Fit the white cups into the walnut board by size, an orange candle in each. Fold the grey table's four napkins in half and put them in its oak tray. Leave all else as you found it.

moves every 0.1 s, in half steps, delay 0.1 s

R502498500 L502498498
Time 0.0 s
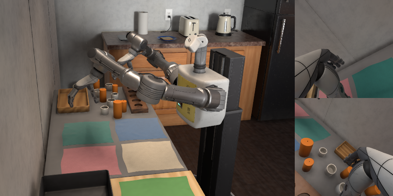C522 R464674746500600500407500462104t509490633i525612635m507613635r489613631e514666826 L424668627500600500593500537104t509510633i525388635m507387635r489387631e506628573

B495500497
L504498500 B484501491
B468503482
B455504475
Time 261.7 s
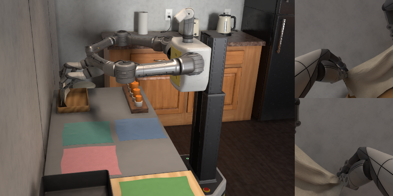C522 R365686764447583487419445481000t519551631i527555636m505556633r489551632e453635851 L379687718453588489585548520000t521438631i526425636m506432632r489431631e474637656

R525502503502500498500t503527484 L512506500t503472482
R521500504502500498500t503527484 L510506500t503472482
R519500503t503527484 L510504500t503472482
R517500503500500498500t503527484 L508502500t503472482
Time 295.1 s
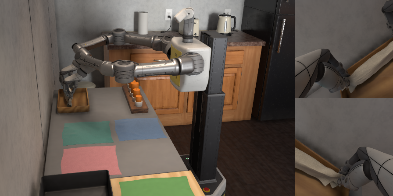C522 R366699767490600497403490477000t517540635i526555636m509555635r489552632e448631841 L383695718491600497597509523000t517458634i526447636m504450634r489449631e472637660

R487508496t506543477 L474498493t505460478
R491512496t506543477 L476500492500500502500t505460478
R495516497500500502500t506543477 L478504492t505460478
R500516498t506543477 L482512493t505460478
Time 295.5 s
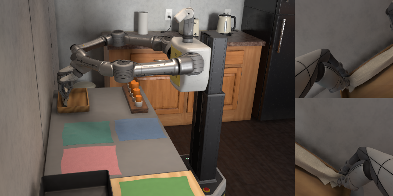C522 R363701766490599497403490477000t517540635i526555636m509555635r489552632e447633838 L377695716491600498597510523000t517458634i526447636m504450634r489449631e471638663

R506516499t506543477 L487520496500500502500t505460478
R510514500t506543477 L493524497t505460478
R517510503t506543477 L504524499t505460478
R521506504t506543477 L513522502500500502500t505460478
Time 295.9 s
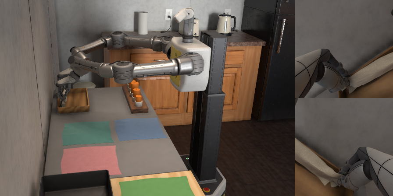C522 R363705766490599497403489477000t517540635i526555636m509555635r489552632e447635838 L374699716490599498597510523000t517458634i526447636m504450634r489449631e471640666

R523504504t506543477 L521518502t505460478e503524495
R521504502t506543477 L525516503t505460478e503518493
R519504503t506543477 L525514503t505460478e501512496
R519504503t506543477 L521512502t505460478e503512495
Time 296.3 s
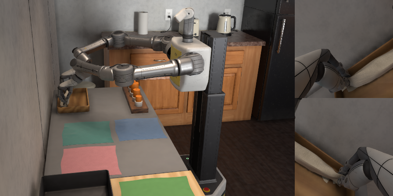C522 R367706767489599497403489477000t517540635i526555636m509555635r489552632e448634841 L377704716490599498597511523000t517458634i526447636m504450634r489449631e471643664

R515504501t506543477 L519510503t505460478
R510508500t506543477 L517512503t505460478
R506510499t506543477 L512514500t505460478
R504508499t506543477 L506514499t505460478
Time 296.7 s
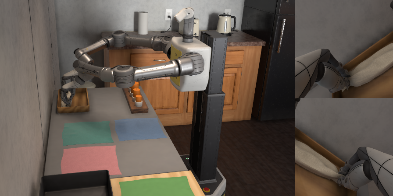C522 R369708767489599497403489477000t517540635i526555636m509555635r489552632e449635842 L380707717489599498597511523000t517458634i526447636m504450634r489449631e472645662

R502506500t506543477 L504512499t505460478
R502506498t506543477 L502510500t505460478
R500504498t506543477 L500506498t505460478
R500504498t506543477 L500504498t505460478
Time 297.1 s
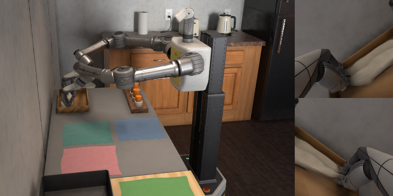C522 R369710767490599497403489477000t517540635i526555636m509555635r489552632e449636842 L381710717490599498597511523000t517458634i526447636m504450634r489449631e472646662

Rt506543477 L502504498t505460478
Rt506543477 Lt505460478
Rt506543477 L502500498t505460478
Rt506543477 Lt505460478
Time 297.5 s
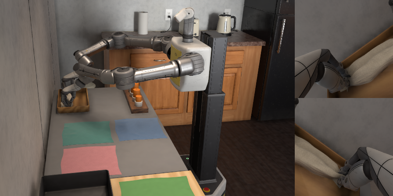C522 R369711767490599497403489477000t517540635i526555636m509555635r489552632e449636842 L381711717490599498597511523000t517458634i526447636m504450634r489449631e472647663

R504500499t506543477 Lt505460478
Rt506543477 Lt505460478
Rt506543477 Lt505460478
R502498498t506543477 L504500499t505460478
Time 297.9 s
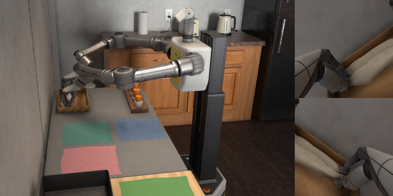C522 R369711767490599497403489477000t517540635i526555636m509555635r489552632e449636842 L380711717490599498597511523000t517458634i526447636m504450634r489449631e472647663

R502502498t506543477 L504502499t505460478
R502506498t506543477 L502506498t505460478
R502508500t506543477 L502508498t505460478
R502508500t506543477 L504510499t505460478
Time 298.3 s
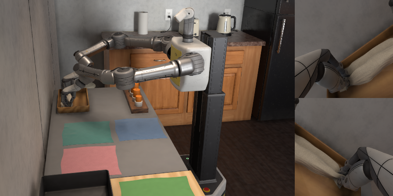C522 R369712767489599497403489477000t517540635i526555636m509555635r489552632e448637841 L380712717490599498597511523000t517458634i526447636m504450634r489449631e472647663

R502508500t506543477 L504512499t505460478
R502508500t506543477 L502512498t505460478
Rt506543477 L502512498t505460478
R502508500t506543477 Lt505460478
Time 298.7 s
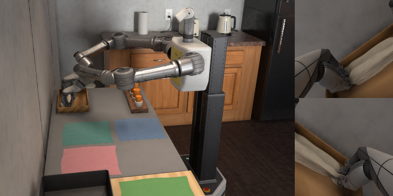C522 R369713767489599497403489477000t517540635i526555636m509555635r489552632e448638841 L381713717489599498597511523000t517458634i526447636m504450634r489449631e472648663

Rt506543477 Lt505460478
Rt506543477 Lt505460479
Rt506543477 Lt505460479
Rt506542478i493476488 Lt505461479m501509495
R504506499t503529487i496487494m497496497r500508501 L506510499t502474488i496512494m502500498r500495501
R508506500t499500497i499510500m498515500r500522502 L508510499t498502497i500489500m501481502r499481503
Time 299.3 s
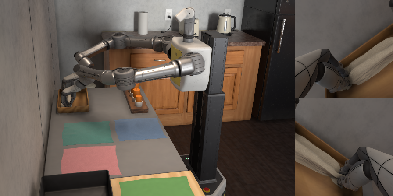C522 R369713767489599497403489477000t517540635i526555636m509555635r489552632e448638841 L380713717489599498597511523000t517458634i526447636m505450634r489449631e472648663

R508506500t496479500i501526500m498524500r500532501 L508506499t496522500i502474500m501472501r500473501
R509506502t496474500i500528499m499527500r500523500 L508502500t495529501i500475500m500475501
R509502502t496475500i499526498m499522499r500511498 L508500500t495529501i499474498m500480499r500490498
R511506502t497480500i499511499m499509500r500503498 L510504500t496523500i498490499m500490500r500492498
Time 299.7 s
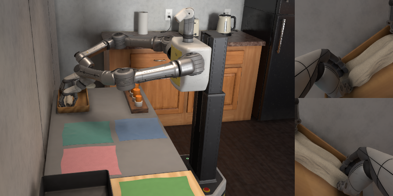C522 R370713767489599497403489477037t515528633i525580636m507581635r489582633e449638842 L381713718489599498597511523036t515473633i526421636m506423635r489422633e472648663

R510506500t497484500i500501500m500501500 L510506500t497518500i499498500m500496501r500494499
R510506500t498487500i500497501m500497501 L510506500t498513500i500503501m500500501
R509506502 L510506500t499505500i500500501m500499500r500499500
R509506502t500503501m500501500r500498500 L510506500t501488500i500504500m500502499r500503500
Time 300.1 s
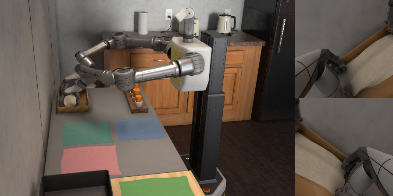C522 R371713768490599497403489477054t513515633i525585635m506585635r489584631e449637842 L383713718490599498597510523057t512489633i524416635m506416636r489416631e473648662

R509506502t501514500i500496499m500499499 Lt502475498i500510499m500505499
R509504502t502523498i500492499m500497499r500498500 L508504500t503466494i499515497m500508498
R508506500t502525496i499489499m500494499 L508504500t499504501i500497500m500499501r500498500
R508502500t498491502i500503501m500500501r500502500 L508500500t497517503r500497500
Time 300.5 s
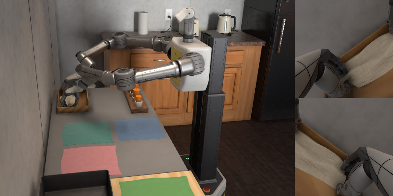C522 R372713768490599497403490477040t515526633i525580635m506583635r489582631e449637843 L384714718490599498597510523027t516466631i524425634m506420634r489419631e473648661

R508498500t496479503 L510496500
R508498500t495474503 L510500500t497515502m500498500
R510502500t497480501 L508504500t498511501
R508504500t498485500 L508504500
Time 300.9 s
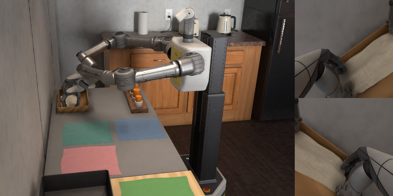C522 R373713768489599497403489477046t514521634i525583635m506583636r489584631e450637844 L385713718489599498597511523046t514479634i524417635m506417636r489416631e473648661

R508506500 L508504500t499508500
R508506500 L508506500
R508506500t499496500
Rt500498500 Lt499504500
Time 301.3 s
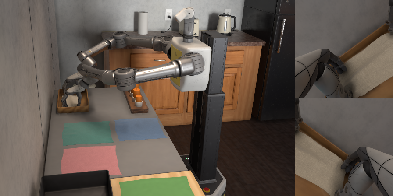C522 R375713769490599497403489477056t512511634i525583636m506583636r489584631e450636845 L386713719490599498597511523052t513484634i524417635m506416635r489416631e473648660

Rt500499500
Rt500500501 Lt500503500
R502506500500500500500t500501501
R502506500500500498500t500502501 L504506499500500500500t500502500
R500508500501500496500t500503500 L504506499500500498500
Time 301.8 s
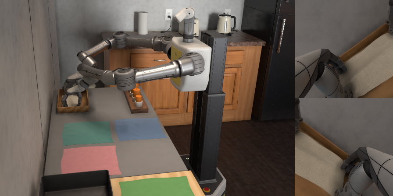C522 R375713769490599497403490477055t512512634i525583636m506583636r489584631e450636845 L386713719490599498597510523051t513484634i524417635m506416635r489416631e473648660

R500508498501500496500t501503500 L502506500501500496500t500502500
R500508498503500493500t501504500
R500508498503500493500t501505500 L502504498502500498500t500502500
R500506500501500496500t501506499
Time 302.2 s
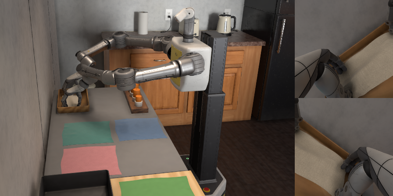C522 R375713769496600499403496477054t512514635i525583636m506583636r489584631e449636844 L387713719492600498597508523051t513484634i524417635m506416635r489416631e473648661

R502506500t501506499 L504504499500500498500t500501501
R504504501t501506499 L506504501
R508504500 L508504500t500501501
R511504502 L510504500
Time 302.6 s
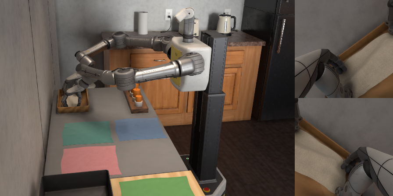C522 R375714769498600499403497477049t513518634i525584636m506583636r489584631e449636843 L387713719494600498597506523050t513482634i524417635m506416635r489416631e473648661

R515504501m500501500 L515504501
R517504503t500500501i501500500 L517504503
R517504503t500498501 L517504503
R517504503t499496501 L517504503
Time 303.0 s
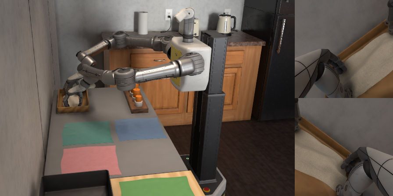C522 R377714769497600499403497477045t514523633i525584636m506584635r489584631e450636845 L389713719494600498597506523048t513481634i524417635m506416635r489416631e473647660

R517504503t499494501i500499500 L518504501t499504500
R517504503t499493501 L518504501
R517504503t499493501 L516504501
R517504503t499493501 L517504503t499504500
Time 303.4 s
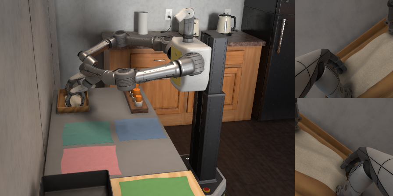C522 R380714770497600499403497477046t514522634i525584636m506584635r489584631e451635846 L392713720494600498597506523049t513481634i524417635m506416635r489416631e474647658

R515504503t499493501i499500500 L515504503
R515506501 L513504502
R511506502t499494500 L511504502
R509506502 L508504500
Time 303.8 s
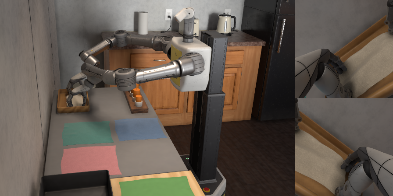C522 R383714770497600499403497477050t513518635i525584636m506584635r489584631e451635848 L395713721494600498597506523049t513482634i524417635m506416635r489416631e474647657

hold
Lt499504500
Rt500497500
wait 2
R502502500t500498500 L502500498
R500498498 L500496498
R496488499t500499500 L495488497
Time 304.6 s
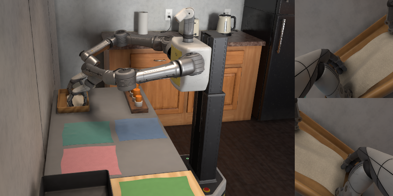C522 R383714771498600499403497477052t513516634i524584636m506584635r489584631e452635848 L395713721494600498597506523051t513483634i524417635m506416635r489416631e474647657

R491480498 L491480498502500500500t500501500
R491472496t500502500 L489474496502500498500t500498500
R491472496 L491474496t501497500
R489472496t500502500 L491474496500500498500
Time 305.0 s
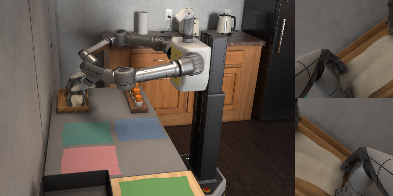C522 R381711770497600499403497477052t513515634i524583636m506584635r489584631e451633847 L393710720495600499597505523053t513485634i524417635m506416635r489416631e474645658

R489472496 L489474494
R491472496t500501500 L489474496502500498500t500499500
R491476496 L491476496
R493482497 L493482497
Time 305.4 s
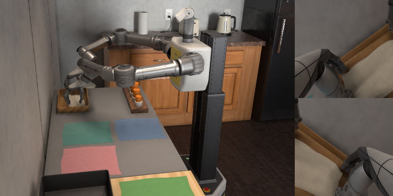C522 R378705770497600499403497477051t513517634i524583636m506584635r489584631e451631847 L390705720497600499597503523050t513483634i524417635m506416635r489416631e473642658

R497488496 L495488497500500500500
hold
R502496498 L502496500
hold
